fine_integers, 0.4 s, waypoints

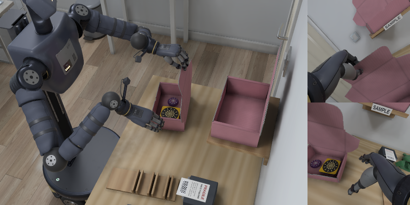R 532 -114 155, 3 40 -92, 100 -7 1, 96, tips 15 -13 123, 21 106 124, 4 106 125, -13 107 122, -28 103 103. L 619 106 276, 57 2 -82, -82 -3 -57, 0, tips 16 -41 124, 21 -54 125, 5 -53 125, -12 -52 122, -28 -55 110. Base. Camera 931 -977 1313, -26 62 -74, 94 33 -6
53199,-11394,15482,-20688,-19392,-4383,9600,1518,-1276,12284,2140,10625,12385,408,10598,12531,-1251,10676,12151,-2753,10252,10324,61871,10593,27570,-19034,18355,-5743,0,1554,-4079,12361,2103,-5386,12492,454,-5308,12468,-1220,-5224,12217,-2775,-5477,10984,0,0,0

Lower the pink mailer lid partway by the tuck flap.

54440,-14840,16465,-19364,-17179,-7266,9600,1526,-1267,12303,2135,10630,12383,411,10616,12528,-1247,10672,12155,-2798,10475,10268,60849,10530,26232,-17059,16327,-8070,0,1804,-6500,11227,1996,-4098,11924,475,-4753,12201,-1153,-4756,12027,-2739,-5205,10953,2,0,-2
